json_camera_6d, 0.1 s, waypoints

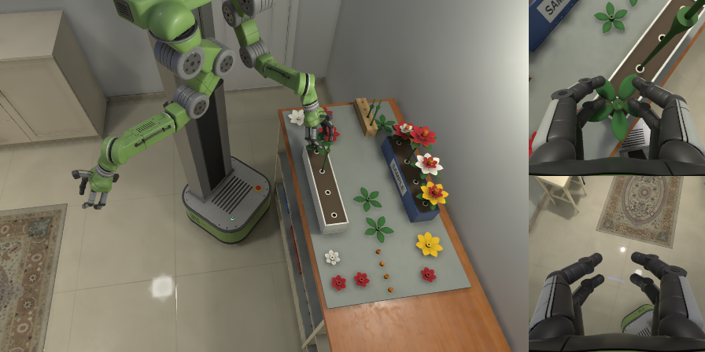R -602 79 1238, -58 63 52, -41 -78 48, 40, tips 18 -28 146, 18 28 147, -18 28 147, -18 -28 147. L 233 -139 1443, 35 78 52, -72 58 -38, 37, tips 18 28 147, 18 -24 147, -18 -25 148, -18 25 147. Base. Camera 1314, 2 -53 -85
{"right": {"position": [-0.602, 0.079, 1.238], "rotation": [-0.702, -0.065, -0.709, -0.411, -0.776, 0.478], "gripper": 0.040, "thumb": [0.018, -0.028, 0.146], "index": [0.018, 0.028, 0.147], "middle": [-0.018, 0.028, 0.147], "ring": [-0.018, -0.028, 0.147]}, "left": {"position": [0.233, -0.139, 1.443], "rotation": [0.599, 0.241, -0.764, -0.721, 0.579, -0.382], "gripper": 0.037, "thumb": [0.018, 0.028, 0.147], "index": [0.018, -0.024, 0.147], "middle": [-0.018, -0.025, 0.148], "ring": [-0.018, 0.025, 0.147]}, "base": [0.000, 0.000, 0.000]}

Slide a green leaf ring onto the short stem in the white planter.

{"right": {"position": [-0.602, 0.079, 1.237], "rotation": [-0.699, -0.067, -0.712, -0.414, -0.774, 0.479], "gripper": 0.040, "thumb": [0.018, -0.028, 0.146], "index": [0.018, 0.028, 0.147], "middle": [-0.018, 0.028, 0.147], "ring": [-0.018, -0.028, 0.147]}, "left": {"position": [0.239, -0.152, 1.419], "rotation": [0.599, 0.241, -0.764, -0.721, 0.578, -0.382], "gripper": 0.084, "thumb": [0.018, 0.050, 0.147], "index": [0.018, -0.050, 0.147], "middle": [-0.018, -0.049, 0.147], "ring": [-0.018, 0.051, 0.147]}, "base": [0.000, 0.000, 0.000]}
